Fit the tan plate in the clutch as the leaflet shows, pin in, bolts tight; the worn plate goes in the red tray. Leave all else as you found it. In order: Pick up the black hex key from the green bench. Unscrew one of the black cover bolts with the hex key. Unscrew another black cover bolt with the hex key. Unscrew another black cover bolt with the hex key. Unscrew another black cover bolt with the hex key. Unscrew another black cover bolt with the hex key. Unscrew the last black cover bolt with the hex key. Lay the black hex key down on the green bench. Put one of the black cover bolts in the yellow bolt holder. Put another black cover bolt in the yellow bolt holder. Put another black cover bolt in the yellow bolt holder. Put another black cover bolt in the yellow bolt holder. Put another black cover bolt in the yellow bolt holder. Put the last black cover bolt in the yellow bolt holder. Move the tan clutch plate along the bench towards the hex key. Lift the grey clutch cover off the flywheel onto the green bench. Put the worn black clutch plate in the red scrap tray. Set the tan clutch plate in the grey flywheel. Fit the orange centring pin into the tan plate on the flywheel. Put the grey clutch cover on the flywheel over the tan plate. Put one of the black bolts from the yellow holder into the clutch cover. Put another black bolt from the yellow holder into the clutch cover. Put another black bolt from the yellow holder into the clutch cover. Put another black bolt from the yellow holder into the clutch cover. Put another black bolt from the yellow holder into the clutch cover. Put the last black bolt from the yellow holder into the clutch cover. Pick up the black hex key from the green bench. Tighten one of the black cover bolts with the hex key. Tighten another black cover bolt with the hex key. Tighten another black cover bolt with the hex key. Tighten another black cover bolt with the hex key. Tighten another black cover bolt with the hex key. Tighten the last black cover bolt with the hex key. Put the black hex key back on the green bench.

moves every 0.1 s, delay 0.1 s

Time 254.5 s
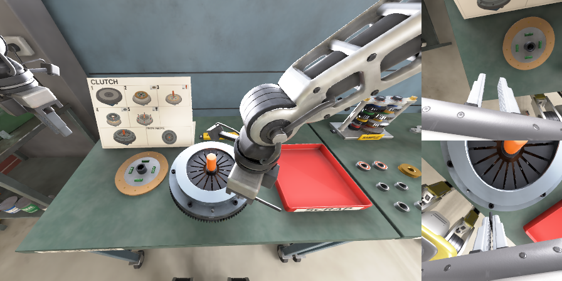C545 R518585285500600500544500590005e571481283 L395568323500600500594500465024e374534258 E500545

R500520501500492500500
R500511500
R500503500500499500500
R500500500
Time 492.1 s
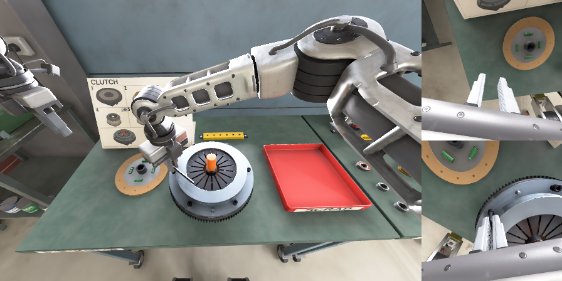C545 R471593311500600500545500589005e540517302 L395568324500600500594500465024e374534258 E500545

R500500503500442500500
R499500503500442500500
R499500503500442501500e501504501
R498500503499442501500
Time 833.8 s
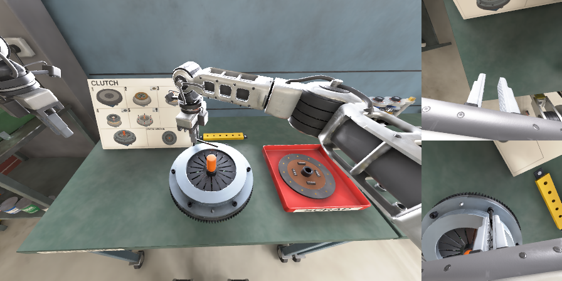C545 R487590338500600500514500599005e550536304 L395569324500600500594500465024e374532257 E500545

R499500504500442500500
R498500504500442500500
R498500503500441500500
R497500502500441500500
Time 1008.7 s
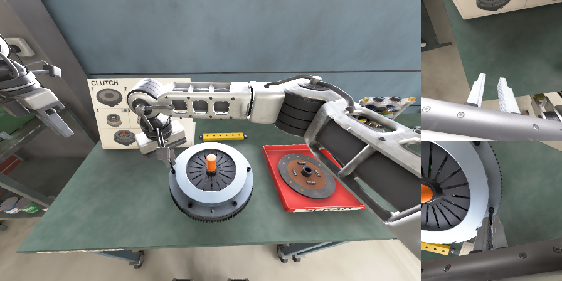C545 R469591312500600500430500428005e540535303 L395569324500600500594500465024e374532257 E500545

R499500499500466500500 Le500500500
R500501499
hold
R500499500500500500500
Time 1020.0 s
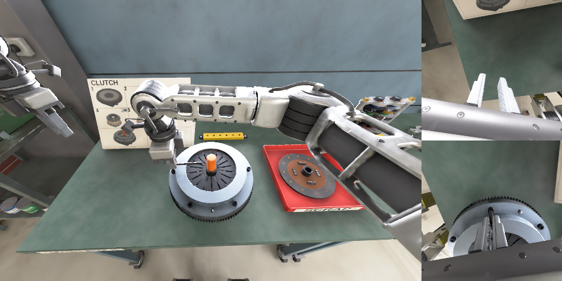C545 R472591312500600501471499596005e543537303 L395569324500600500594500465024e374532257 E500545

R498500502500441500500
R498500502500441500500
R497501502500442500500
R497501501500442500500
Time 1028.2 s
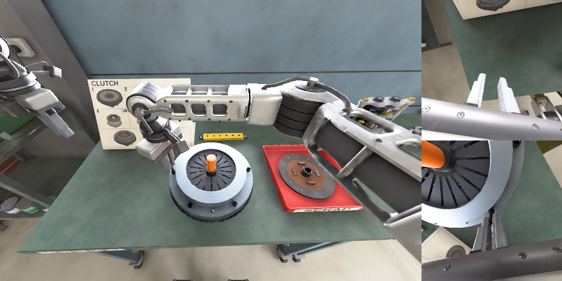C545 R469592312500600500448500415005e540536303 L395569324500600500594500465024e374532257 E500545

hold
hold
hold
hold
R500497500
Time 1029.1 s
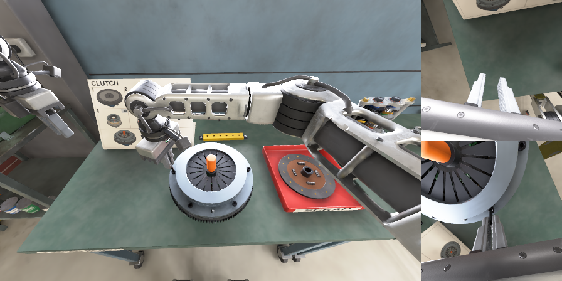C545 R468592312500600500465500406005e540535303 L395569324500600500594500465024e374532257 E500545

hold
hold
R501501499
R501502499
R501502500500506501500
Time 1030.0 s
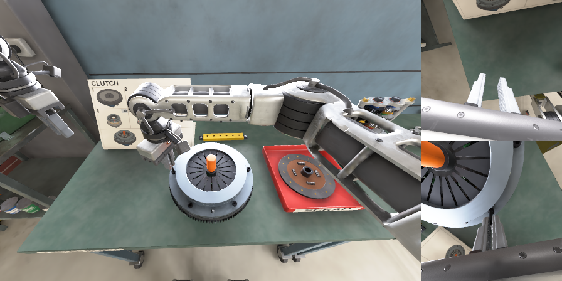C545 R469592312500600500450500414005e540536303 L395569324500600500594500465024e374532257 E500545

R501501500500515500500
R501501500500514500500
R501502501500514500500
R501502501500515500500
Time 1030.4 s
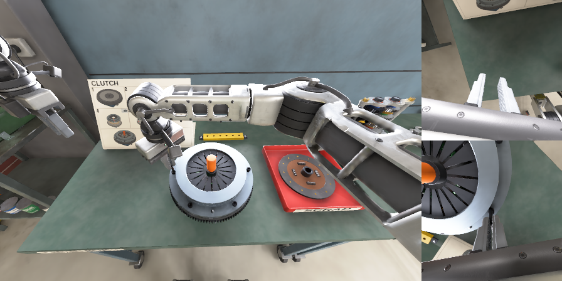C545 R469592312500600500432500427005e540536303 L395569324500600500594500465024e374532257 E500545

R501502500500515500500
R501502500500515500500
R501502500499515500500
R501502500499515500500
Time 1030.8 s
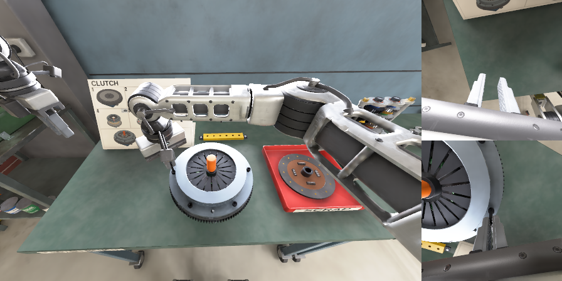C545 R469592313500600501417500444005e541536303 L395569324500600500594500465024e374532257 E500545

R501502500500514500500
R501502500500514500500
R501502500500515500500
R501502500500515500500
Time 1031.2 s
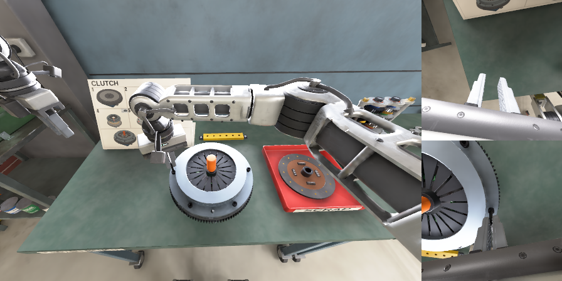C545 R470592313499600501407500464005e541536303 L395569324500600500594500465024e374532257 E500545

R501502500500514500500
R501502499499510499500
R501502499499507499500
R500502499500505500500
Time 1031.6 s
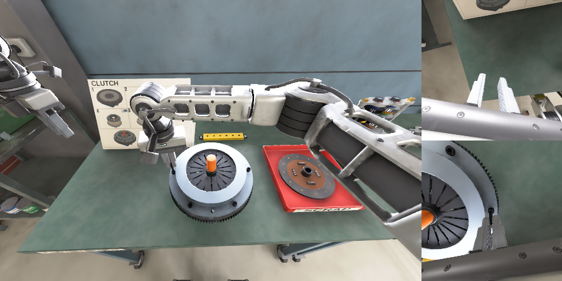C545 R470592313500600500402500481005e541536303 L395569324500600500594500465024e374532257 E500545

R500502499500505500500
R500502499500505500500
R500502500500504500500
R500502500499504500500
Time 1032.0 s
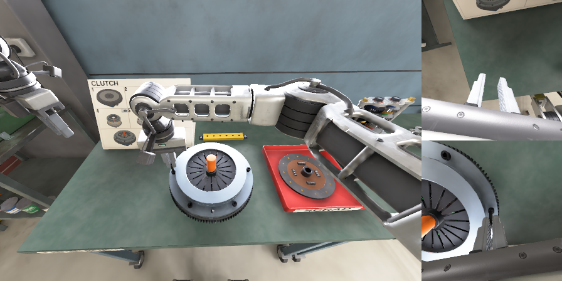C545 R470592313500600501401500489005e541536303 L395569324500600500594500465024e374532257 E500545

R500502500499505500500
R500502499500505500500
R500502499500505500500
R500502499500504500500
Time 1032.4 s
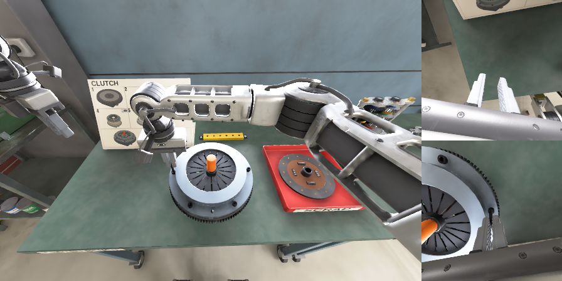C545 R470592313500600500400500497005e541537303 L395569324500600500594500465024e374532257 E500545

R501502499500505500500
R501502499500509500500
R501502499499512500500
R501501499499514500500
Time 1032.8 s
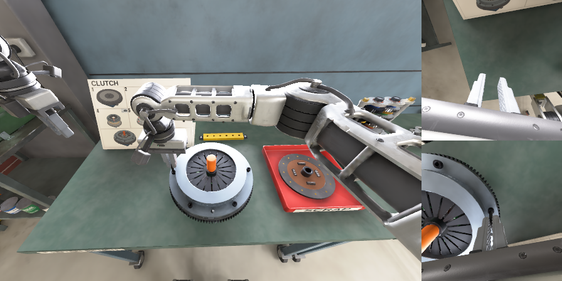C545 R470593313500600501400500508005e542537303 L395569324500600500594500465024e374532257 E500545

R501500499500513499500
R501501499500505499500
R500501499499496500500
R500501499499495500500
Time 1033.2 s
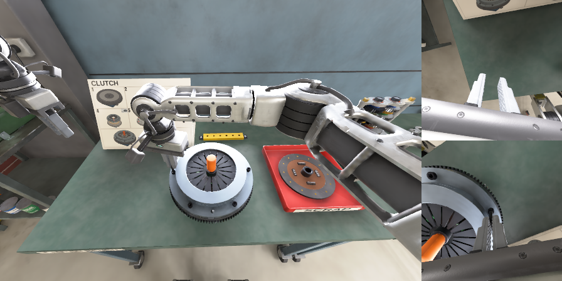C545 R471593313500600501402500522005e542537303 L395569324500600500594500465024e374532257 E500545

hold
hold
R502501499500522500500
R503501498500545500500
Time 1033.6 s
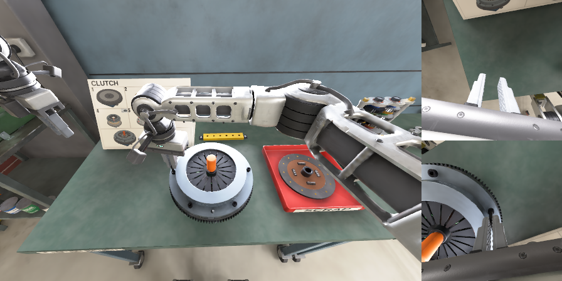C545 R470593313500600501402500518005e542537303 L395569324500600500594500465024e374532257 E500545

R503501498499554500500
R502501497499554500500
R502501497499554500500e501506500
R501501496499554500500
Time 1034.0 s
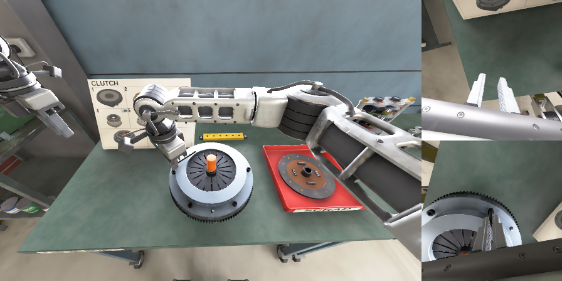C545 R472593312500600501448499585005e543538303 L395569324500600500594500465024e374532257 E500545

R500501496499555500500
R500500496500555499500
R499500496500554500500
R498500497499554500500
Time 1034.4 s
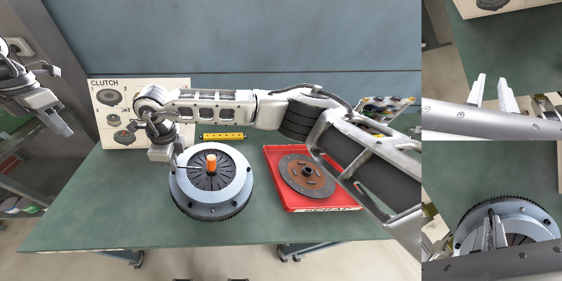C545 R472593311500600501528499596005e543539303 L395569324500600500594500465024e374532257 E500545

R498500497499555500500e497509498
R497500497500555500500
R497500498500554500500
R497500499499550501500
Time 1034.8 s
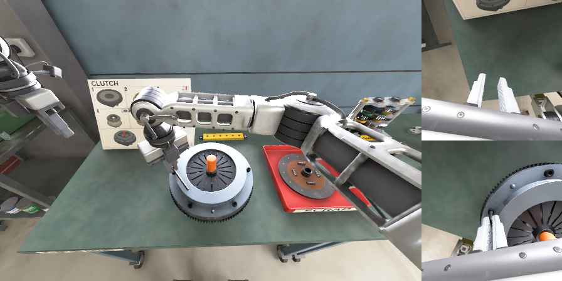C545 R471594310501600500589499545005e542543302 L395569324500600500594500465024e374532257 E500545

R498496499500530501500
R499492500500504500500
R501493500500476500500
R503498501500454500500
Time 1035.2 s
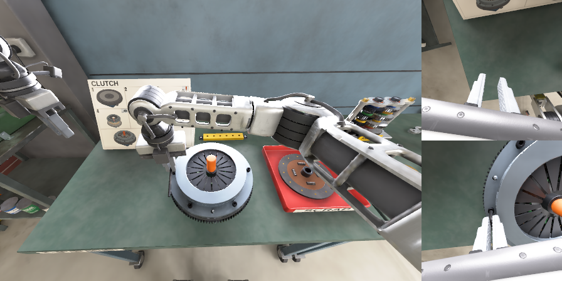C545 R470592309500600500598500518005e542542303 L395569324500600500594500465024e374532257 E500545

R503501502500445500500
R503501502500444500500
R502500503500444500500
R502500503500444500500
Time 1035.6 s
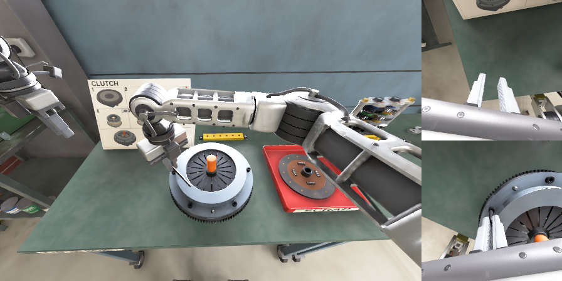C545 R471592310500600500554500584005e543540303 L395569324500600500594500465024e374532257 E500545

R501501503500444500500
R500500503500444500500
R499500503500444500500
R499500503500444500500
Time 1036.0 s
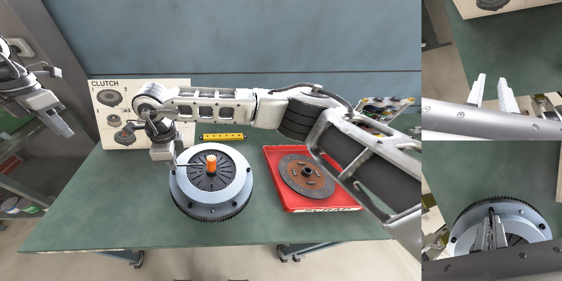C545 R472592311500600500473500596005e543538303 L395569324500600500594500465024e374532257 E500545

R499501503500444500500
R498501502500444500500
R497500502500443500500
R497500501500443500500
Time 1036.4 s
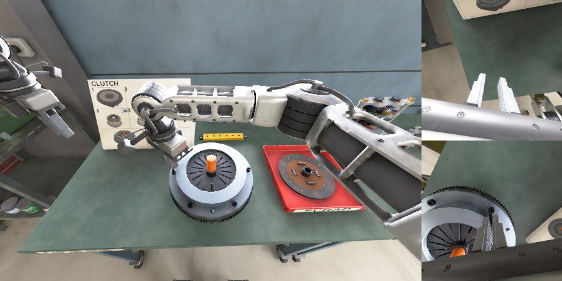C545 R471592312500600500410500543005e542537303 L395569324500600500594500465024e374532257 E500545

R497500500500444500500
R497500500500444500500
R497500499500444500500
R497501498500444500500
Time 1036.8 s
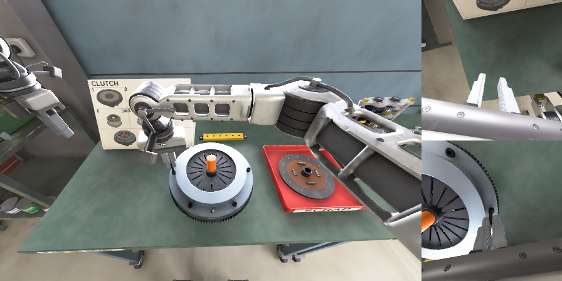C545 R470592313500600500408500461005e541536303 L395569324500600500594500465024e374532257 E500545

R497501498500443500500
R498500498500447500500
R499499499500468500500
R500500499500489500500
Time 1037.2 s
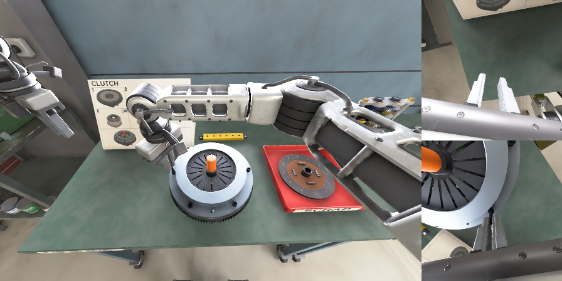C545 R469592312500600500463500407005e540535303 L395569324500600500594500465024e374532257 E500545

R500500500
hold
hold
R500501500500502501500
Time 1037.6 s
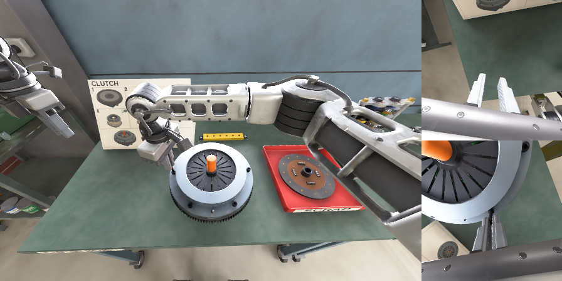C545 R469592312500600500466500406005e540535303 L395569324500600500594500465024e374532257 E500545

R500503501500504501500
R500503501500505500500
R500503501500508500500
R501502501500525500500e501505500
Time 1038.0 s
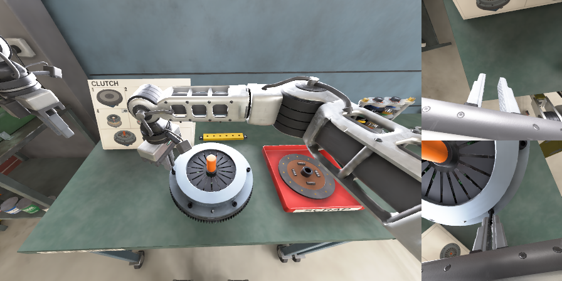C545 R469593312500600500458500409005e540536303 L395569324500600500594500465024e374532257 E500545

R502501502500544500500
R502501502500552500500
R503501502500553500500
R503501501500554500500
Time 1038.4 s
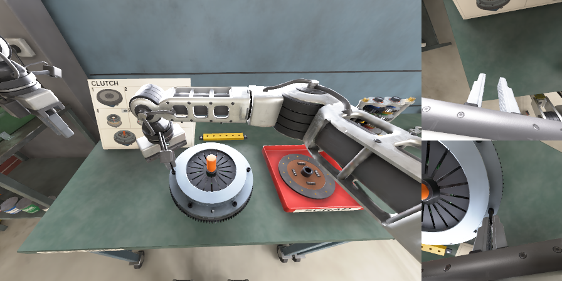C545 R469593313499600500409500459005e541537303 L395569324500600500594500465024e374532257 E500545

R503501501500552500500
R502501500500542499500
R502501500500533500500
R502500500500528500500
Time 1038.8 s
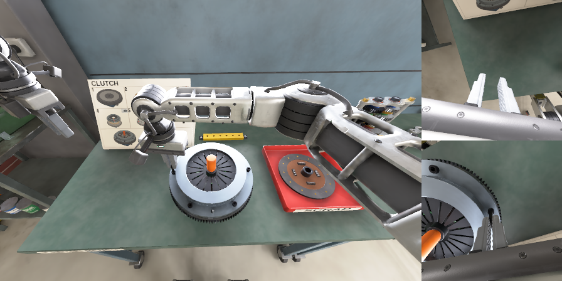C545 R471593313500600501403500523005e542537303 L395569324500600500594500465024e374532257 E500545

R502500500500527500500
R501500499500527500500e500504500
R501500499500527500500
R501500499500527500500
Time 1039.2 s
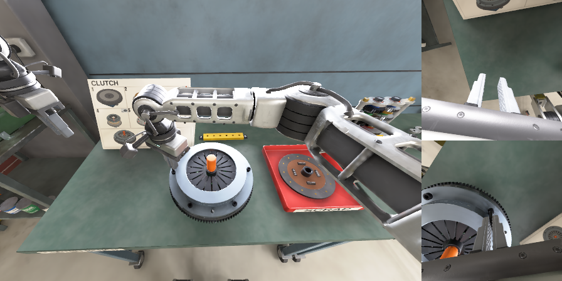C545 R471593313500600501420500560005e542538303 L395569324500600500594500465024e374532257 E500545

R501500499500527500500
R501500499500527500500
R501500498500527500500
R501500498500527500500
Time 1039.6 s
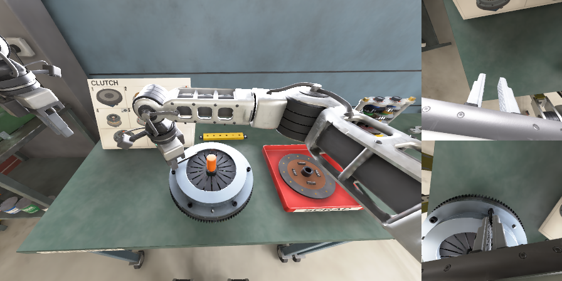C545 R472593312500600501451500587005e543539303 L395569324500600500594500465024e374532257 E500545

R500500498499527500500
R500500498499527500500
R500500498500527500500
R500500498500527500500
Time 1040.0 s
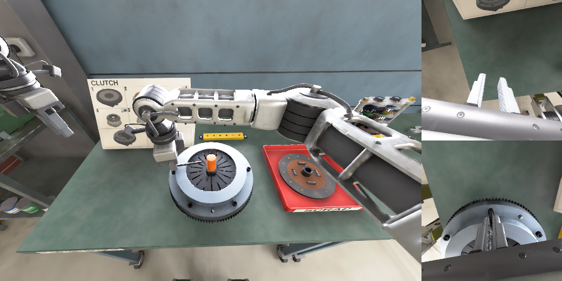C545 R472593311501600500485500599005e543539303 L395569324500600500594500465024e374532257 E500545

R500500498500527500500
R499500498500527500500e500505499
R499500498500527500500
R499500498499528501500
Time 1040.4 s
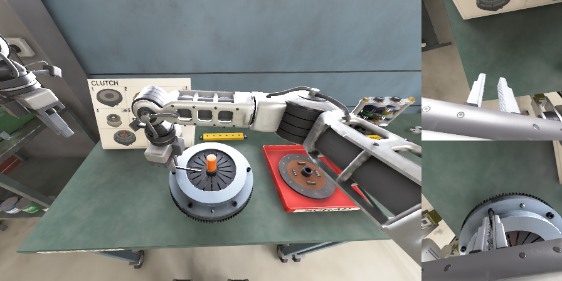C545 R472594311501600500530499595005e542541303 L395569324500600500594500465024e374532257 E500545

R499500498499527501500
R499500499500521501500
R500500500500494500500
hold
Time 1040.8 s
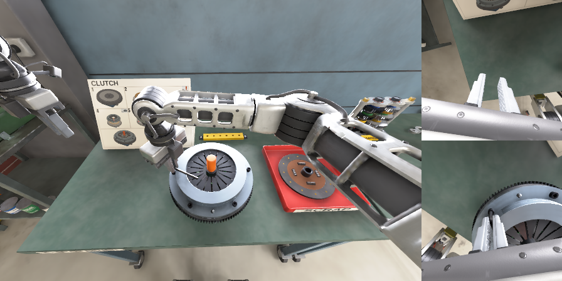C545 R471593310500600499547500588005e543541303 L395569324500600500594500465024e374532257 E500545

hold
hold
hold
R501500500500498500523
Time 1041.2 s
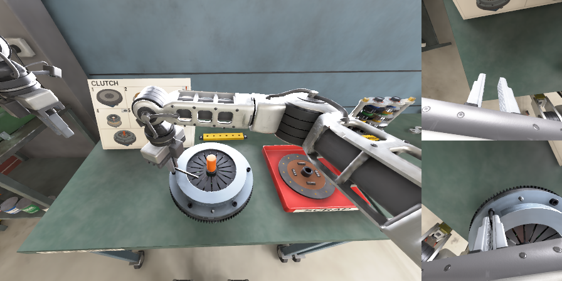C545 R471593310500600500543500590005e543541303 L395569324500600500594500465024e374532257 E500545

R503501499500497500500
R511501496499498497500
R520500492498499494500
R527499489497500493500
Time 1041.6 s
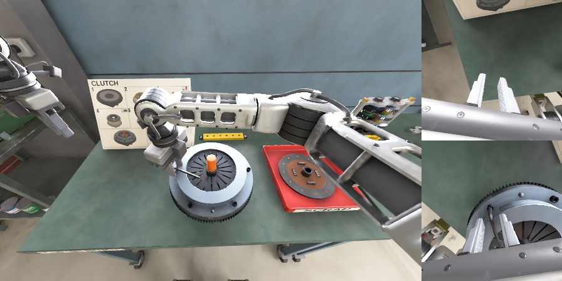C545 R476594309505600498541500591028e545541303 L395569324500600500594500465024e374532257 E500545

R528499488496500492500
R522499490497500493500
R515499493498500496500e507496501
R508500496499500498500e504495501
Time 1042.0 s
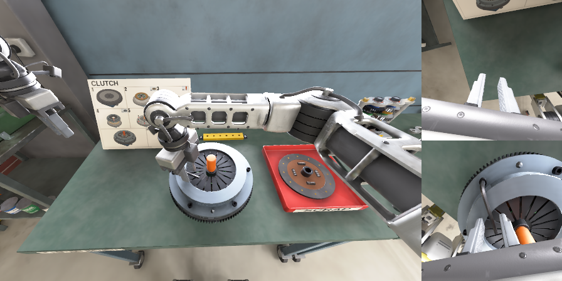C545 R486593304514599494541500591028e550540304 L395569324500600500594500465024e374532257 E500545

hold
hold
hold
hold
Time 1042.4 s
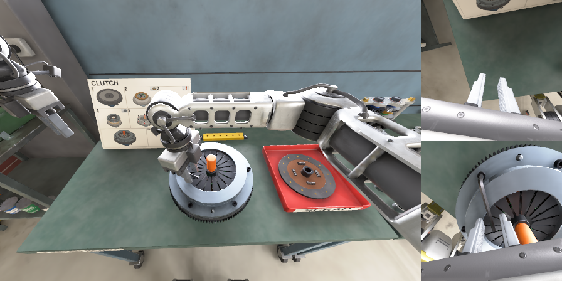C545 R486593304514599494541500591028e550539304 L395569324500600500594500465024e374532257 E500545

hold
R500500500500500500472
hold
hold
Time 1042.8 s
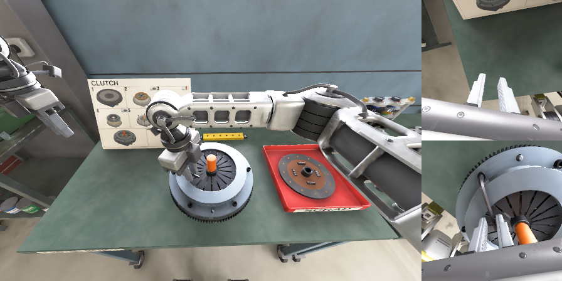C545 R486593304514599494541500591005e550539304 L395569324500600500594500465024e374532257 E500545

hold
R499500498500503500500
R493500490499518500500
R487500482499535500500
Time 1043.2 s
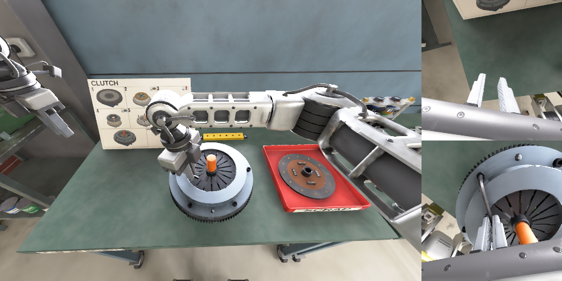C545 R486593302514599492550500586005e549539304 L395569324500600500594500465024e374532257 E500545

R481501480500543501500
R478501482500544501500
R474502485500545502500
R472502489500546502500
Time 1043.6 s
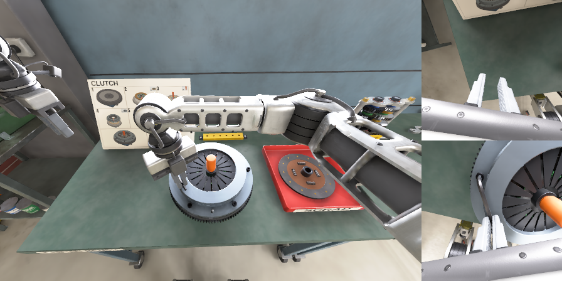C545 R479593296509599486588498548005e546541303 L395569324500600500594500465024e374532257 E500545

R470502493500546502500
R468502498500546502500
R467502503500546503500
R467502508501546503500
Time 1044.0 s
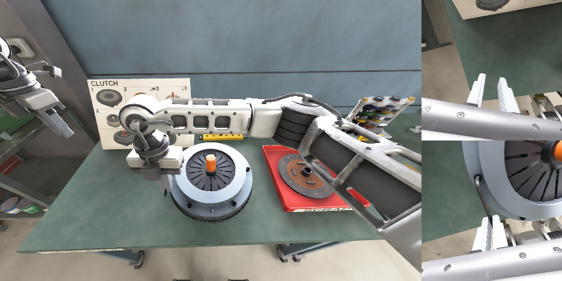C545 R467593294499599484598497478006e539543302 L395569324500600500594500465024e373532257 E500545

R468502513501546503500
R469502518502547503500
R472502523502547503500e490503497
R475502526503544503500e491503497
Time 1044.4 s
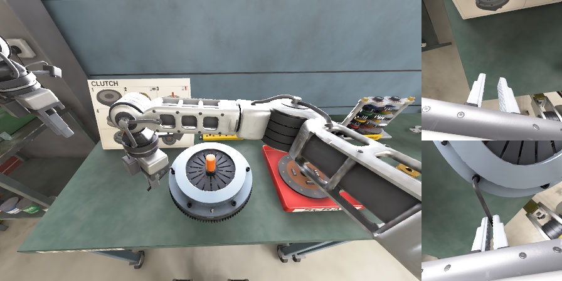C545 R458593299491599487565496424007e534544301 L395569324500600500594500465024e373532258 E500545

R481502522503530503500e495501498
Re499501499
hold
hold
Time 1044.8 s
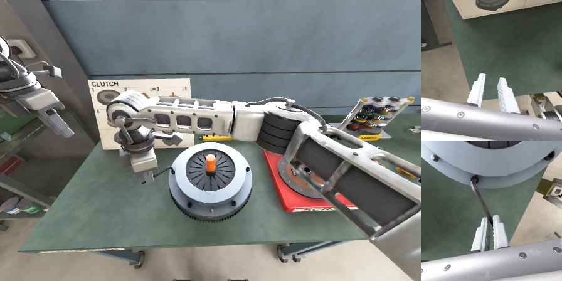C545 R455593301489599490547496412008e532544301 L395569324500600500594500465024e373532258 E500545

R491502512504505504520
hold
R492502511503504503500
R496501504
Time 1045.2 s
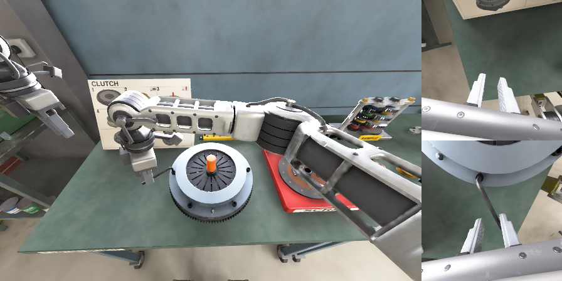C545 R455593303487599492545498411030e533544300 L395569324500600500594500465024e374532257 E500545

R497500504502500502500
R500500499501491502500
R506499496501482501500
R517499503504483496500
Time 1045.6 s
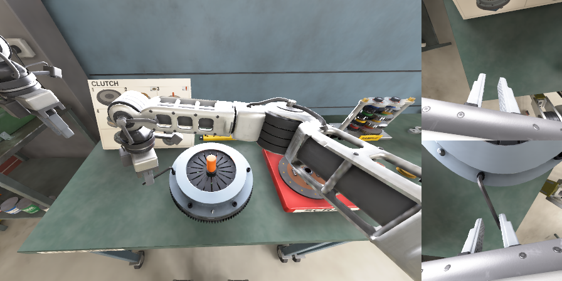C545 R456593301487599491557499418028e534544300 L395569324500600500594500465024e374532257 E500545

R527500514507488492500
R529501521508494491500
R526501522508498491500
R515502514
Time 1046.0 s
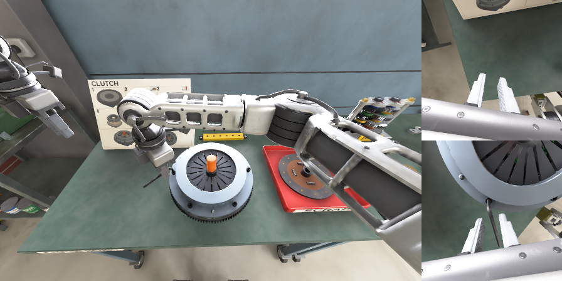C545 R466593308499600499566500425028e538541302 L395569324500600500594500465024e374532257 E500545

R505502504
R500502500
R499501500501500500500
hold
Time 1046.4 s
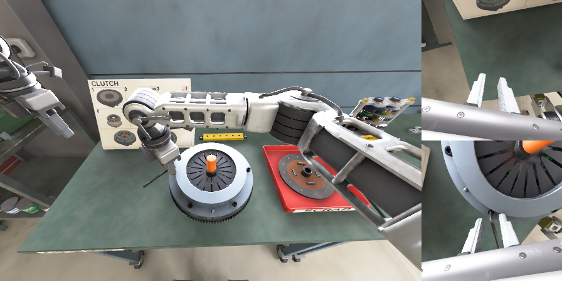C545 R468594310502600502566500425028e539540302 L395569324500600500594500465024e374532257 E500545

hold
R500500500500500500472
hold
hold
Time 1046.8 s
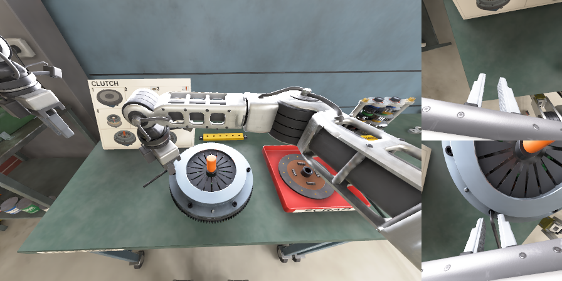C545 R468594310502600502566501425005e539540302 L395569324500600500594500465024e374532257 E500545

R500500500
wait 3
R500498500
R500495500
R500492500
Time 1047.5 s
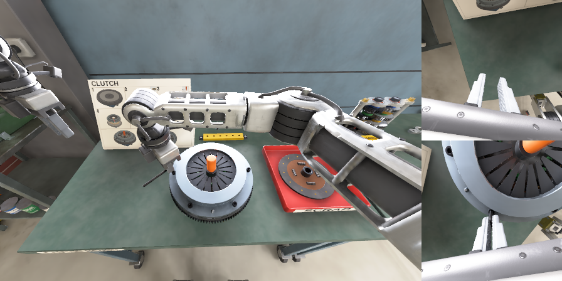C545 R468593310502600503566501425005e539540302 L395569324500600500594500465024e374532257 E500545

R500490500
R501484500498495501500
R501476500497488502500
R502464500498479501500
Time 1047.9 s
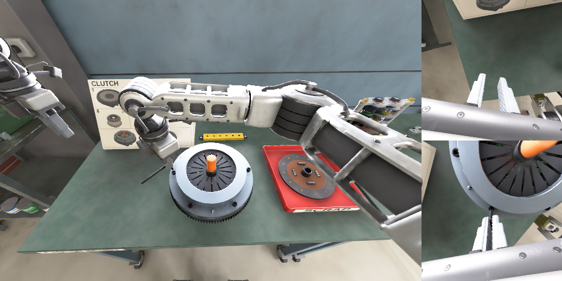C545 R469586310500600500572500431005e540536303 L395569324500600500594500465024e374532257 E500545

R505457499499470500500
R516468499500459500500
R527485500500450500500
R533495501500446500500e531496504
